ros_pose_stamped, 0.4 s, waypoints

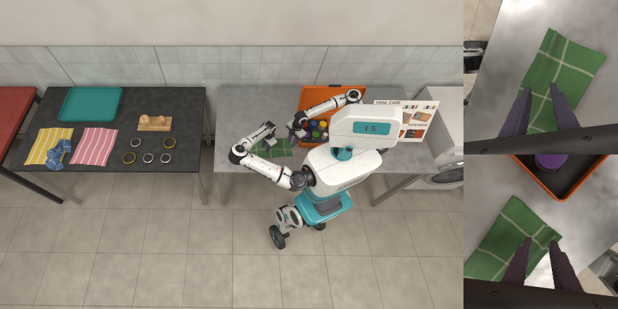R 387 7 91, -5 6 -100, -98 -17 4, 32. L 423 177 91, 5 -6 -100, 98 18 4, 32. Base. Camera -272 708 1530, 45 -19 -87, -40 -92 -1
right_pose: {position: {x: 0.3871, y: 0.0069, z: 0.0909}, orientation: {x: -0.765, y: 0.643, z: 0.039, w: 0.008}}
right_gripper: {position: 0.0320}
left_pose: {position: {x: 0.4226, y: 0.1772, z: 0.0906}, orientation: {x: 0.641, y: 0.766, z: -0.007, w: 0.038}}
left_gripper: {position: 0.0321}
base: {forward: 0.0000, left: 0.0000, turn_left: 0.000}

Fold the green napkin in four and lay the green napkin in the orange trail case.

right_pose: {position: {x: 0.4171, y: -0.0037, z: 0.1002}, orientation: {x: -0.871, y: 0.487, z: 0.063, w: 0.011}}
right_gripper: {position: 0.0350}
left_pose: {position: {x: 0.4060, y: 0.1118, z: 0.1004}, orientation: {x: 0.485, y: 0.872, z: -0.012, w: 0.063}}
left_gripper: {position: 0.0351}
base: {forward: -0.0001, left: 0.0000, turn_left: 0.000}
